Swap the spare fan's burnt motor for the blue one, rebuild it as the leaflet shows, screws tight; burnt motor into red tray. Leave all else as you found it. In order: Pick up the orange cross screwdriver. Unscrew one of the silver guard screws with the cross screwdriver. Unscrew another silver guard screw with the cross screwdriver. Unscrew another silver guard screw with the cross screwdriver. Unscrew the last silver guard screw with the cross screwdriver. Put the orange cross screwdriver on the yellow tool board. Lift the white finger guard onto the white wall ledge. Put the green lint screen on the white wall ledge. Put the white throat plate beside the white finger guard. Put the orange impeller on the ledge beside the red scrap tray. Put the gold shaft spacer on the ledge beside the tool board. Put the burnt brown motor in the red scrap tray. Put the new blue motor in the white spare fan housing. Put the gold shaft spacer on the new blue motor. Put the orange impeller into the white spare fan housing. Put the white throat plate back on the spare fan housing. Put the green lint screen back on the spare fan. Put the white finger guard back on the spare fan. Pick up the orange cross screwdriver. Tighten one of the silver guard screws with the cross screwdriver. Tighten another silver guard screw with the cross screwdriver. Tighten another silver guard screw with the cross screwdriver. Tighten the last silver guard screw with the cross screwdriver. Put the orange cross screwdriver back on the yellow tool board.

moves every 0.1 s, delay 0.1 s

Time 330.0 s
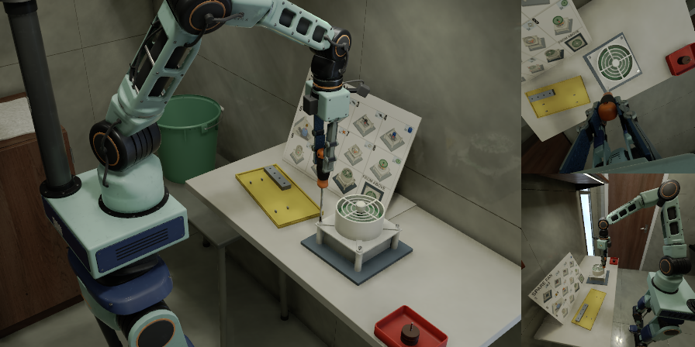C533 R534676541500600500547500411031e473569489

hold
R499500501500500500500
hold
R500504500
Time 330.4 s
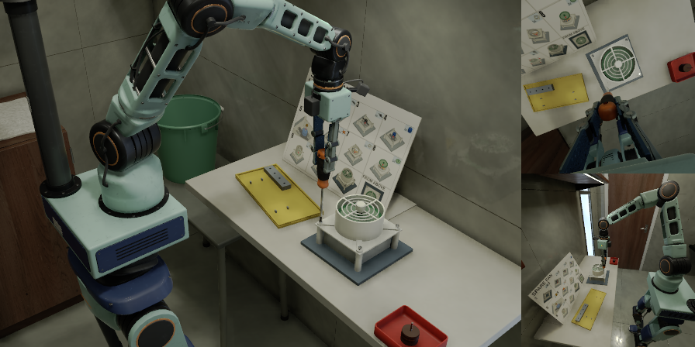C533 R534676541500600501550500413031e474570487

R500507500500504500500
R500506500500525500500
R499506500500547500500
R499506501500557500500
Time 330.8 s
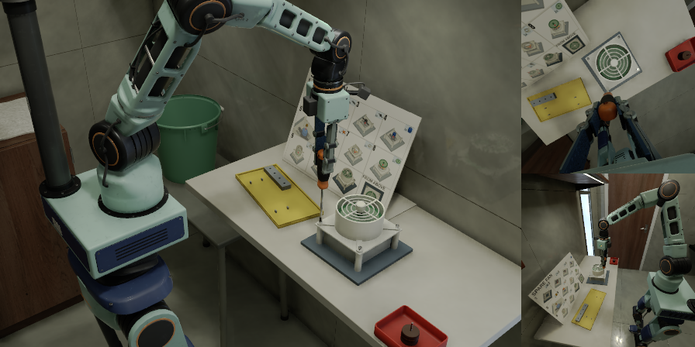C533 R534677541500600501526501404031e474569489

R500505501500559501500
R500505501500560501500
R500505501500561501500
R500505501500560500500
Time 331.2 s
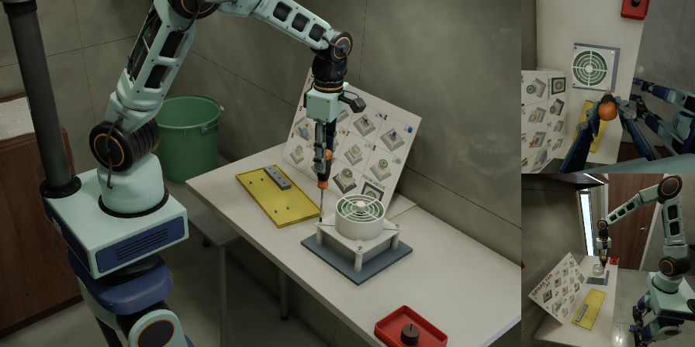C533 R535677541500600501442500419031e470565498

R500505501500560501500e499498511
R500505500500559501500e499499509
R500505500500559501500
R500505500500559500500
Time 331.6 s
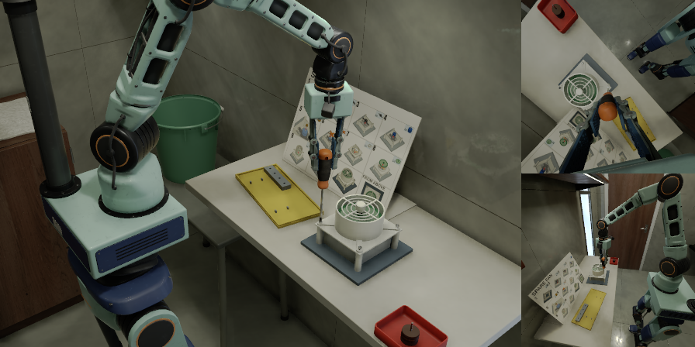C533 R535677542500600501400500495031e468564503

R500505500500559501500
R500505500501560501500
R500505500501560501500
R500505500500560500500
